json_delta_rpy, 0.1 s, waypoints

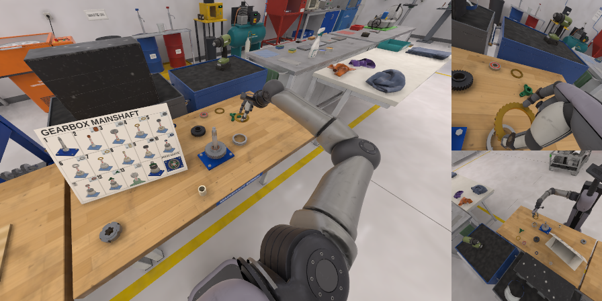R 542 -436 185, 21 32 -92, 84 -54 0, 34, tips 13 6 105, 14 68 106, 5 37 53, -9 36 47. Base. Head -35 48. Camera 115 -48 581, 55 -38 -74, -58 -82 0

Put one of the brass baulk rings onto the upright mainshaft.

{"arm": {"position": {"x": -3.1, "y": 100.0, "z": 40.0}, "rotation": {"roll": 0.3, "pitch": 0.3, "yaw": 15.4}, "grip": 0.23, "thumb": {"thumb_x": 1.2, "thumb_y": 18.6, "thumb_z": -1.4}, "index": {"index_x": 1.2, "index_y": -18.2, "index_z": -3.2}, "middle": {"middle_x": 0.0, "middle_y": 0.0, "middle_z": -0.1}, "ring": {"ring_x": 0.0, "ring_y": 0.0, "ring_z": -0.1}}, "base": {"forward": 0.1, "left": 0.3, "turn_left": 0.0}, "head": {"pan": 0.1, "tilt": 0.0}}
